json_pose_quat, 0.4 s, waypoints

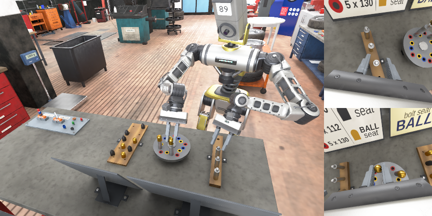R 638 -39 140, 56 17 -81, 30 -96 0, 21. L 524 130 97, 58 -11 -81, -19 -98 0, 42. Base. Camera 1109 260 680, -67 -48 -56, -55 83 -5
{"right": {"position": [0.638, -0.039, 0.140], "rotation": [0.044, -0.941, -0.143, -0.303], "gripper": 0.021}, "left": {"position": [0.524, 0.130, 0.097], "rotation": [0.030, 0.947, -0.093, 0.307], "gripper": 0.042}, "base": [0.000, 0.000, 0.000]}

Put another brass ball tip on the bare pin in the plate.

{"right": {"position": [0.638, -0.039, 0.124], "gripper": 0.000}, "left": {"position": [0.524, 0.131, 0.053]}}
